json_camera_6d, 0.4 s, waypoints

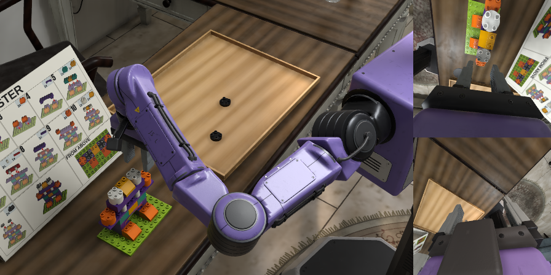R 304 -549 1628, 0 70 71, 98 -15 15, 94. L -148 49 1242, -1 70 71, -85 -38 36, 41. Camera 1069, 0 -70 -71
{"right": {"position": [0.304, -0.549, 1.628], "rotation": [-0.208, -0.694, 0.689, 0.978, -0.148, 0.146], "gripper": 0.094}, "left": {"position": [-0.148, 0.049, 1.242], "rotation": [-0.523, 0.602, -0.603, -0.852, -0.380, 0.360], "gripper": 0.041}}

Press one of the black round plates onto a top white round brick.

{"right": {"position": [0.304, -0.549, 1.628], "rotation": [-0.207, -0.693, 0.691, 0.978, -0.147, 0.145], "gripper": 0.094}, "left": {"position": [-0.071, -0.033, 1.348], "rotation": [-0.530, 0.599, -0.599, -0.848, -0.380, 0.371], "gripper": 0.041}}
